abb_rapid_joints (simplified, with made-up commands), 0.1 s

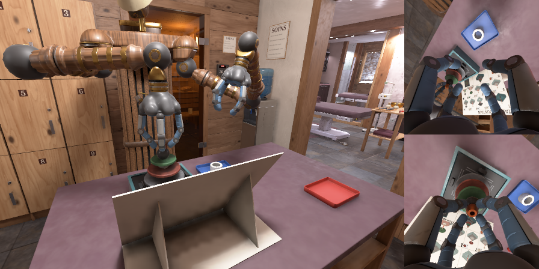R joints 25 90 -87 98 90 -93 -7, 666 -7 229, 0 0 -100, 16 99 0, 35, tips 0 -27 179, 27 0 179, 0 28 179, -28 0 179. L joints 60 63 -54 120 91 -115 -26, 576 283 318, 6 -34 -94, -16 93 -34, 72, tips 0 46 179, 46 0 179, 0 -46 179, -46 0 179. Torso joints 376. Base. Camera 1294 -85 469, -89 32 -32, 34 94 1
T_ROB_R: MoveAbsJ [24.8,89.7,-87.0,98.3,89.9,-93.2,-7.4], v10, fine, tool0;
T_ROB_R: g_MoveTo 35.3;
T_ROB_R: Set_thumb [0.0,-27.4,179.1];
T_ROB_R: Set_index [27.5,0.3,179.1];
T_ROB_R: Set_middle [0.1,27.5,178.5];
T_ROB_R: Set_ring [-28.0,0.2,179.2];
T_ROB_L: MoveAbsJ [59.7,63.1,-54.3,120.4,91.4,-115.0,-25.8], v10, fine, tool0;
T_ROB_L: g_MoveTo 72.2;
T_ROB_L: Set_thumb [0.0,45.8,178.9];
T_ROB_L: Set_index [45.9,0.0,178.7];
T_ROB_L: Set_middle [0.0,-45.9,178.7];
T_ROB_L: Set_ring [-45.7,0.0,178.7];
Set_torso [375.6];
Set_base [0.0,0.0,0.0];

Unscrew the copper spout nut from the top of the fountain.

T_ROB_R: MoveAbsJ [24.6,89.8,-87.0,98.1,90.2,-93.2,15.1], v20, fine, tool0;
T_ROB_R: g_MoveTo 35.1;
T_ROB_R: Set_thumb [0.0,-27.3,179.1];
T_ROB_R: Set_index [27.3,0.4,179.1];
T_ROB_R: Set_middle [0.1,27.8,178.6];
T_ROB_R: Set_ring [-27.9,0.2,179.2];
T_ROB_L: MoveAbsJ [59.7,63.2,-54.2,120.3,91.6,-115.1,-25.8], v10, fine, tool0;
T_ROB_L: g_MoveTo 72.1;
T_ROB_L: Set_thumb [0.0,45.4,179.0];
T_ROB_L: Set_index [46.3,0.0,178.8];
T_ROB_L: Set_middle [0.0,-46.3,178.8];
T_ROB_L: Set_ring [-46.0,0.0,178.7];
Set_torso [374.5];
